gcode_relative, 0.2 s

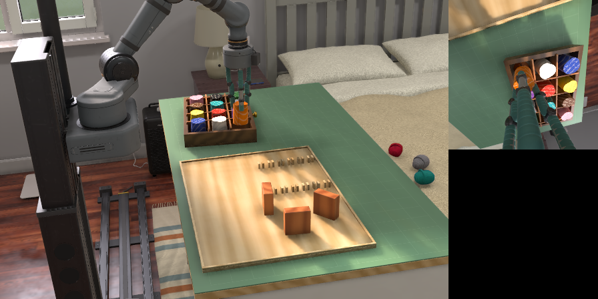R 503 218 124, 0 0 -100, -90 -43 0, 39. Base. Camera 158 -1614 861, 14 89 -44, 98 -18 -5

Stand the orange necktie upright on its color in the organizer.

G91 G1 X-0.1 Y0.3 Z-24.8 A0.0 B0.0 C0.0 S39.3
